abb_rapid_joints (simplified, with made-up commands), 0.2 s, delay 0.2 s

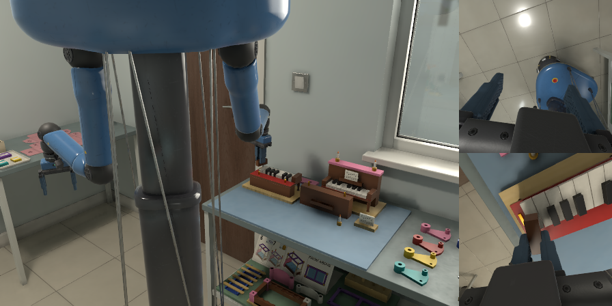R joints 18 26 66 0 -92 41, 567 -373 871, -1 0 -100, -85 -52 0, 18. L joints 44 -5 112 0 -107 -27, 310 440 899, 0 0 -100, 30 -95 0, 94. Torso joints 765. Base. Camera -1089 -81 1563, 93 -8 -37, -9 -100 -1
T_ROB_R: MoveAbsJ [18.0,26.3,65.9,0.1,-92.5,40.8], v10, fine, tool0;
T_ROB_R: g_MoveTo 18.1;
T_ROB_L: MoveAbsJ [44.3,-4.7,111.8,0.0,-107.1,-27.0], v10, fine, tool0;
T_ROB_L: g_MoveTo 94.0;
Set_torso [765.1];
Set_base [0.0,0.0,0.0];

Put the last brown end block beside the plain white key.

T_ROB_R: MoveAbsJ [17.1,30.5,55.9,0.2,-86.1,28.0], v200, fine, tool0;
T_ROB_R: g_MoveTo 11.4;
Set_base [-0.1,0.0,0.0];
